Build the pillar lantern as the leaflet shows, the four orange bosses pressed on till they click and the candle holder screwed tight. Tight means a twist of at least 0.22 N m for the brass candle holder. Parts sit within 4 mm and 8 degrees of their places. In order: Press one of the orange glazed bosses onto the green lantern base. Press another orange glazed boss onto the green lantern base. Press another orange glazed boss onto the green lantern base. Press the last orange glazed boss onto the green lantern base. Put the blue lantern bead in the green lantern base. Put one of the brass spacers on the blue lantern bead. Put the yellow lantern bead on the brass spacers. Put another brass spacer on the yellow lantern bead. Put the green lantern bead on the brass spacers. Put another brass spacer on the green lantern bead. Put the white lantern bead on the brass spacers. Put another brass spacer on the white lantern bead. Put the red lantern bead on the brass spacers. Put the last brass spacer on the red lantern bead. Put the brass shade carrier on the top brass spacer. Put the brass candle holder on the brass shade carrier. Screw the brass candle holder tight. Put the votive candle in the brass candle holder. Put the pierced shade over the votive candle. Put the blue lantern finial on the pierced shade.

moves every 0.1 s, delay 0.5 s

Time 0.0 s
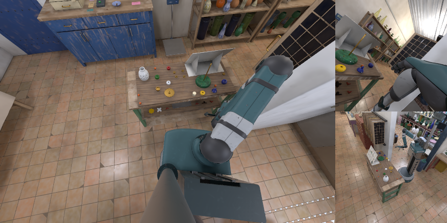C567 R604694341527588539557452567096t515488623i521606624m504606625e595578322 E505567

hold
Rm500498500
Ri498500500m500481499
Ri496500500m500456485
Ri495500500m501446462
Rm502461457
Ri498500500m502484470
Rm501496488
Rm500499494
Rt500501500i500499500m500500496
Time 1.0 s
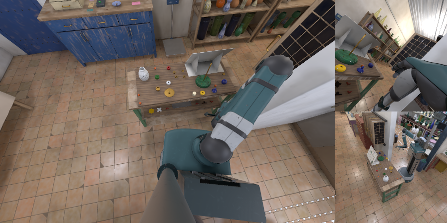C567 R604694341527588539557452567085t515488623i518605624m504571616e595578322 E505567

R499499505499499501500t500512501i500489501m500500497
R497497512498497502500t500513501i500487501
R492493523495494503500t500514501i500486501
R486488534491491505500t500513500i500486500
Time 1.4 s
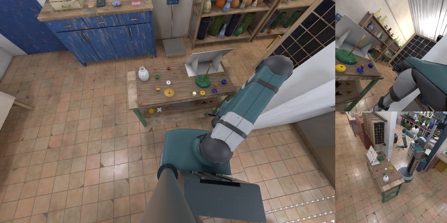C567 R604694341527588539557452567072t515488623i516605624m506544578e595578322 E505567

R481483542488489506500t500513500i500487500
R477479543487488506500t500513500i500488500
R475477544486488506500t500511500i500490500
R474476544486488506500t500508500i500495500
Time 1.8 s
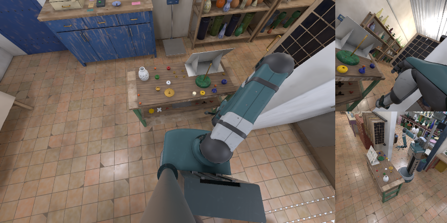C567 R603693344525589538556455570054t515500624i516593625m506544575e593576322 E505567

R474476544486489506500t500502500i500497500
R474477543486490505500t500502500
R477481535488492504500t500502499i500495499m500500499
R484487524492495503500t501510498i501489498m500500497
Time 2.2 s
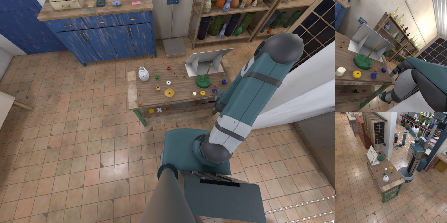C567 R594685364510597522544476587028t515517625i516575625m506544575e574553316 E505567

R491493513496497502500t500504500i500497500m500500499
Rt500498501i499504501m500500501
R498500501
hold
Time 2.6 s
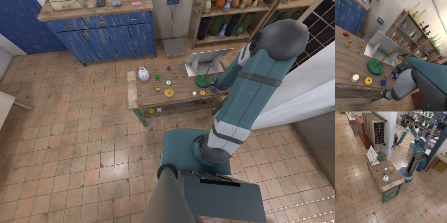C567 R585676379502600505533494594023t515520624i516572625m506544575e566547312 E505567

R499500500500500500500
R500500499
hold
hold
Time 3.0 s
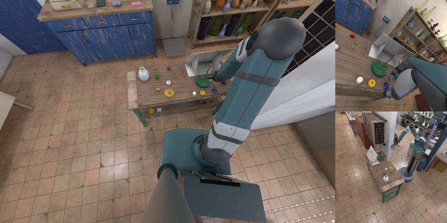C567 R581674384500600500529500596018t515524624i516570625m506544574e563546311 E505567

hold
B501500499
B507500492
R500501500 B517500479
R501502502 B528499465
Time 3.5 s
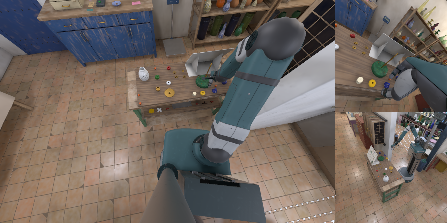C567 R581674384500600500529500596021t515522625i515571625m506544574e563546311 E505567

R502502503 B538498452
B547498442
B553497436
R501500501 B557496429
R502500500 B560496425
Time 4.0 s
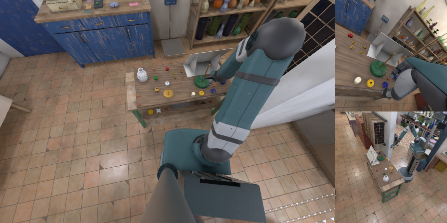C567 R581674384500600500529500596021t515522625i515571625m506544574e564546314 E505567

B561496427
B558496430
R500500499 B554496434
B547497442
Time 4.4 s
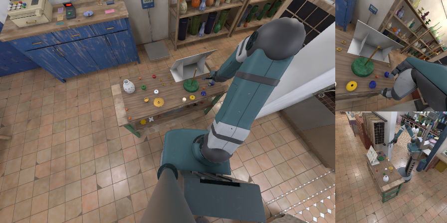C567 R581674384500600500529500596021t515522625i515571625m506544574e563546312 E505567

B539498454
B530499465
R499499498 B519499478
hold
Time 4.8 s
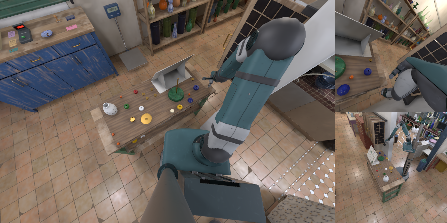C567 R582674383500600500529500596021t515522625i515571625m506544574e563546311 E505567

R499498498 B501499503
B499499514
B500499526
R499501501 B500499536
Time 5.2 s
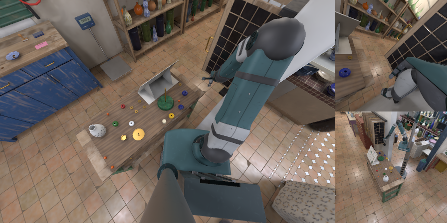C567 R581674383500600499529501596021t515522625i515571625m506544574e563546311 E505567

B500499546
B500499554
B500499562
R500500501 B500499568
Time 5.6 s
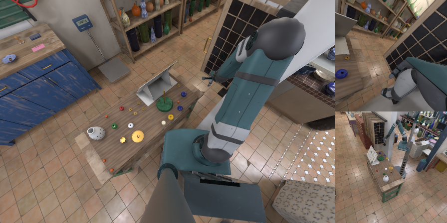C567 R581674384500600500529500596021t515522625i515571625m506544574e562546312 E505567

R499500501 B500499574
R499500500 B500499577
B500499579
B501499579
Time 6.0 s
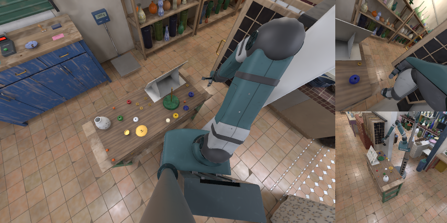C567 R581674384500600500529500596021t515522625i515571625m506544574e563546312 E505567

B501499578
B501499575
B500499571
B500499565
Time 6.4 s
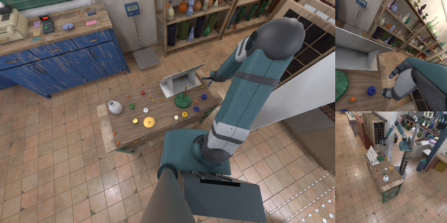C567 R581674384500600500529500596021t515522625i515571625m506544574e561546312 E505567

B501499559
B501499550
B501499542
R500500500 B501499532
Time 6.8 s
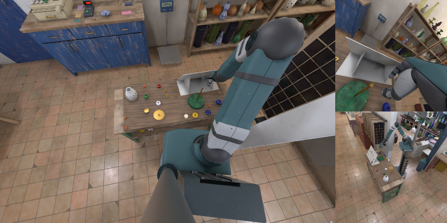C567 R581674384500600500529500596021t515522625i515571625m506544574e563546311 E505567

B501499521
R501500500 B500499510
R502500500
hold
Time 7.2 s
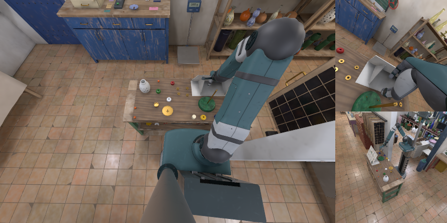C567 R581674384500600500529500596021t515522625i515571625m506544574e562546312 E505567

R500500500
hold
hold
R502495501499502501500 B500500500
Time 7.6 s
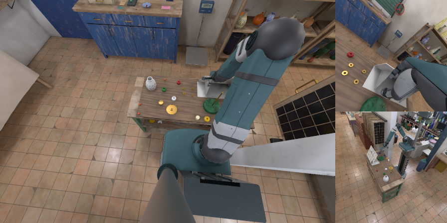C567 R581674384500600500529500596021t515522625i515571625m506544574e563546311 E505567

R506490503499504503500
R512488506497508505500
R517489508495512508500
R520492510495514509500
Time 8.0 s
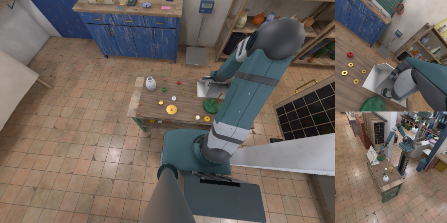C567 R581674384500600500529500596021t515522625i515571625m506544574e563546311 E505567

R521494511495515509500
R522495511495515509500
R522496511494515508500
R523497510494516508500
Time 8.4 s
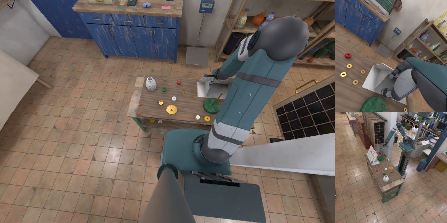C567 R584671385496600498535504593021t515522625i515571625m506544574e563545310 E505567

R523498510495516508500
R522498510495516508500
R522498510494516508500
R522499510494516507500
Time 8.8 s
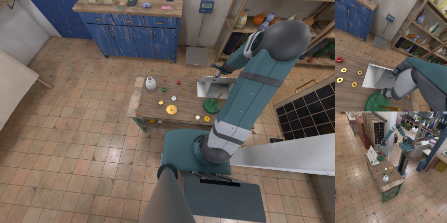C567 R591668390481598492554517583021t515522625i515571625m506544574e567547312 E505567

R522499510494516507500
R522499510494516507500
R522499510494516506500
R522500511494516506500
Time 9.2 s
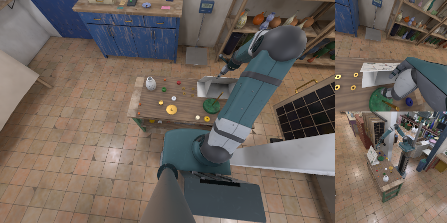C567 R600667394466594490569531566021t515522625i515571625m506544574e572552316 E505567

R522501511494517506500
R522502511494517505500
R521503511494516505500
R520504511494516505500
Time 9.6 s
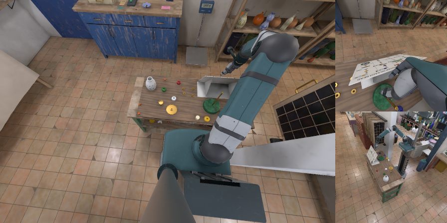C567 R609666398454588492578545544021t515522625i515571625m506544574e578560320 E505567

R519504510494515504500
R514503508495511503500
R508501505497506502500
R503500502499503501500
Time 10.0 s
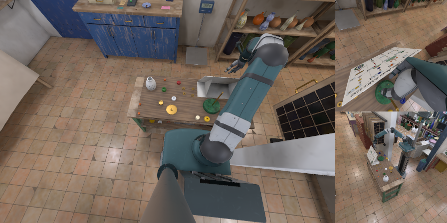C567 R618666403445583496581555519021t515522625i515571625m506544574e584571326 E505567

R501500500500501500500
hold
hold
hold
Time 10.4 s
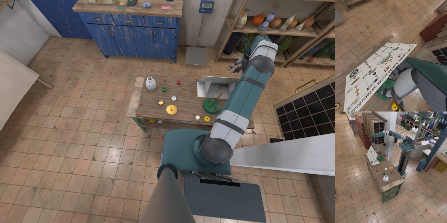C567 R626667408439579501579561496021t515522625i515571625m506544574e589587330 E505567

hold
hold
R499500501
hold
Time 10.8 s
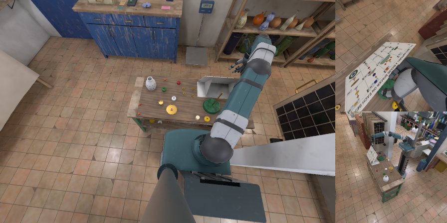C567 R627667408439579502579561494021t515522625i515571625m506544574e590590331 E505567

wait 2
R505495498
R511493495501501499500
R517497485504500498500
R520505474506498496500
R518516466508496494500
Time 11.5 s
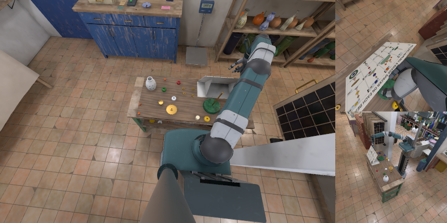C567 R627667409439579502579561494021t515522625i515571625m506544574e590590331 E505567

R514527462509495492500
R508533463509494492500
R504537464508494492500
R501540466507494492500
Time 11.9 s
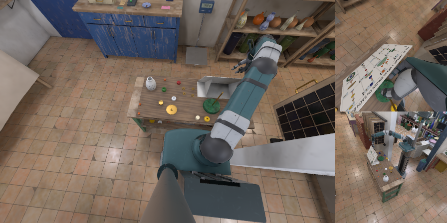C567 R633667402442581506581559497021t515522625i515571625m506544574e592581326 E505567

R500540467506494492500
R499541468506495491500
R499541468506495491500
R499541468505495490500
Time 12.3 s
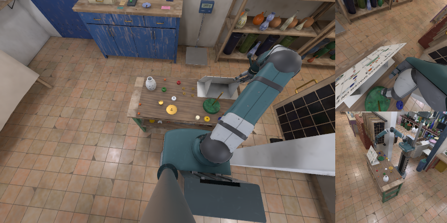C567 R637679389450586511586549510021t515522625i515571625m506544574e593571320 E505567

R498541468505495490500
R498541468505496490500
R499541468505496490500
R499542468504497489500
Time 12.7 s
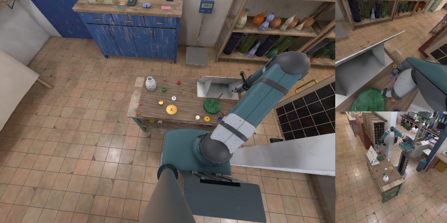C567 R637696375460590515591537521021t515522625i515571625m506544574e596570316 E505567

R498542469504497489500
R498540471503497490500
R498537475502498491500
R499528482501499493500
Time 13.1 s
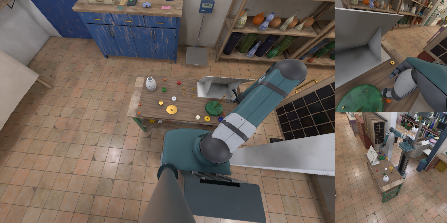C567 R637717360474594520593519531021t515522625i515572625m506544574e603579316 E505567

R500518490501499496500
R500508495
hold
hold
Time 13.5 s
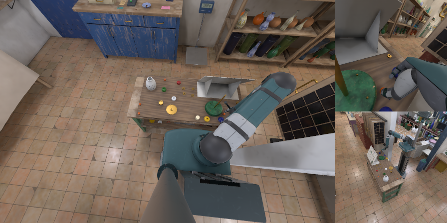C567 R636734348487596523593504536021t515522625i515572625m506544574e610595316 E505567

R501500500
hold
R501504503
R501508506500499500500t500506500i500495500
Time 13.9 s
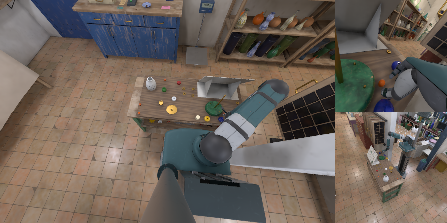C567 R636739345490597524593500536021t515522625i515572625m506544574e612601316 E505567

R501513509
R502516510500499500500t500506500i500494500
R502514507t500505500i500494500
R501511503500499499500t499505500i500494500
R500506501t499505500i500494500
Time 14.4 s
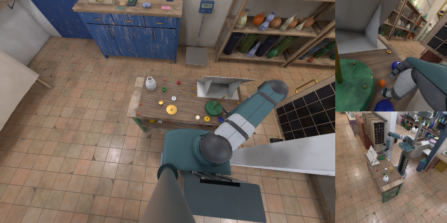C567 R636741346490597524593500537019t515523625i515571626m506544574e612603316 E505567

R500502500500500500500t500503499i500496499
Rt501510497i501490497m500500498
Rt502517494i503484494m500500497
Rt502519493i503482493m500500497
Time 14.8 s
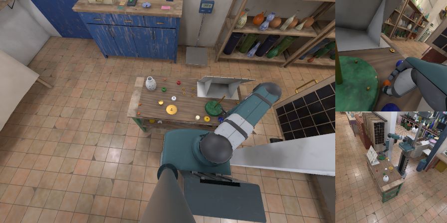C567 R637746349490597524593500538009t516530625i515564626m506544574e611608317 E505567

Rt502519494i503481493m500500497
R499499500m500500497
R499491500m500500497
R497481502500499500500
R488469505500497500500m500500497
R478462508499495500500
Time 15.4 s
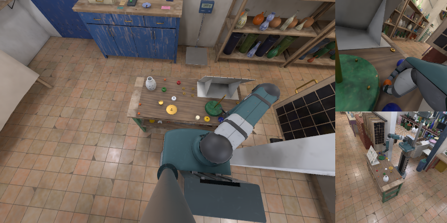C567 R637747349490597524592500538007t515531624i515562625m506544572e611609317 E505567

R470470511499493500500m500500497
R467485514500492500500
R473500512501494500500m500500497
R483509508
